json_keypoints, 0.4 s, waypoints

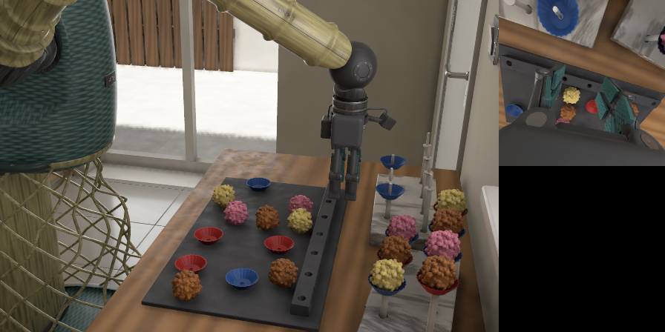R 806 -310 128, 0 0 -100, -3 -100 -1, 65. Base. Camera 842 -1386 627, -18 90 -40, 98 20 0
{"arm": {"points": [806.2, -310.4, 248.3, 807.6, -267.2, 128.5, 805.1, -352.5, 128.1]}, "base": [0.0, 0.0, 0.000]}

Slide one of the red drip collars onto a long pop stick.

{"arm": {"points": [694.2, -384.0, 187.2, 695.2, -340.2, 67.6, 692.8, -425.5, 66.8]}, "base": [-0.1, 0.0, 0.000]}
